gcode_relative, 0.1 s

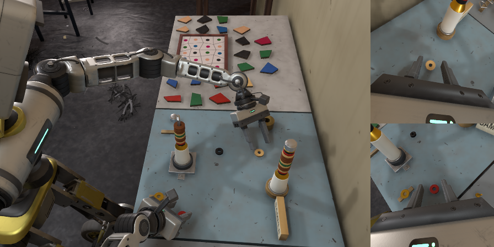R 431 -27 49, 38 60 -71, 84 -54 -1, 45. L 657 226 49, 38 -59 -71, -84 -54 0, 46. Base. Camera 535 -427 848, -12 66 -74, 99 11 -5

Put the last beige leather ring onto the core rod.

T2 G91 G1 X0.1 Y0.0 Z-4.1
